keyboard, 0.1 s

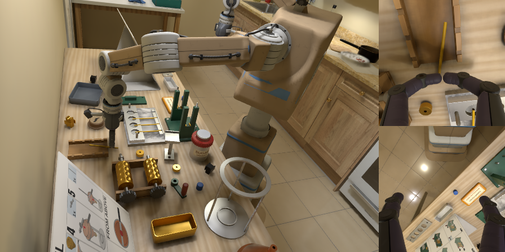R 203 426 1118, 0 100 0, -53 0 -85, 126, tips 0 -74 146, 0 74 147. L -161 648 703, 0 100 0, -20 0 98, 1, tips 0 10 129, 0 -8 130. Base. Camera 671, 11 59 80, 98 -18 0

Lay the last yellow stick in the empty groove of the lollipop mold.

L> f3 s1 q1 z12
